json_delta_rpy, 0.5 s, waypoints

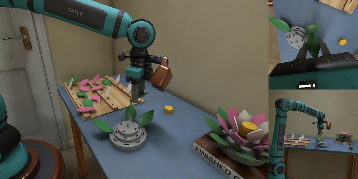R 542 -386 130, 0 1 -100, 91 42 1, 41. Camera 204 -792 406, 56 71 -42, 79 -61 2

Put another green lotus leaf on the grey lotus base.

{"arm": {"position": {"x": -67.1, "y": -124.1, "z": -33.0}, "rotation": {"roll": -0.4, "pitch": 0.2, "yaw": -21.5}, "grip": 0.35}}
